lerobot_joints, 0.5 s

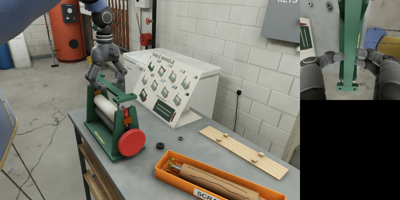R joints 126 18 -102 124 -70 28 1, 541 51 238, 0 0 -100, -96 -28 0, 26, tips 0 -25 158, 15 23 159, -15 23 160. Torso joints 640. Camera 447 -744 581, 29 84 -45, 95 -31 2
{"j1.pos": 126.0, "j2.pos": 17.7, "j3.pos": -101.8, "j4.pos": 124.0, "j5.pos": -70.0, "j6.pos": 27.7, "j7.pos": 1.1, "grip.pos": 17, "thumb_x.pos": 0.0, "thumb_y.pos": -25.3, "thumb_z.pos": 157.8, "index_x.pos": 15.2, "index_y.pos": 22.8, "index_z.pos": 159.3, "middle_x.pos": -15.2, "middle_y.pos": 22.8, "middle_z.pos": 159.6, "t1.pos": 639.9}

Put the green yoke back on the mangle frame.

{"j1.pos": 124.3, "j2.pos": 17.4, "j3.pos": -102.9, "j4.pos": 124.8, "j5.pos": -69.2, "j6.pos": 25.1, "j7.pos": 1.7, "grip.pos": 7, "thumb_x.pos": 0.0, "thumb_y.pos": -8.6, "thumb_z.pos": 148.5, "index_x.pos": 15.2, "index_y.pos": 7.5, "index_z.pos": 152.0, "middle_x.pos": -15.2, "middle_y.pos": 7.6, "middle_z.pos": 152.2, "t1.pos": 640.4}
